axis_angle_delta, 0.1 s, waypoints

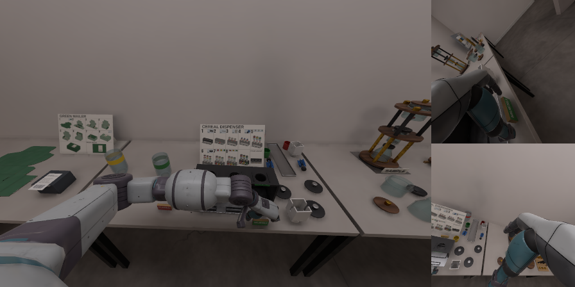R 633 -282 776, 0 0 -100, 100 0 0, 119, tips 21 -14 152, 30 130 154, 6 130 155. L 592 -16 49, 20 7 -98, -34 94 0, 60, tips 21 -3 153, 21 -112 155, 9 -54 93. Base. Camera 197 35 683, 76 33 -56, 39 -92 0

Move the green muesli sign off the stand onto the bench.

right position: -0.1 0.0 0.1; rotation: 0.14 -0.97 -0.20 0.2
left position: 0.0 0.0 -1.6; rotation: -0.85 -0.53 -0.07 0.6; gripper: 5.9; thumb: 0.0 -0.1 0.0; index: 0.0 0.0 0.0; middle: 0.0 0.0 0.0
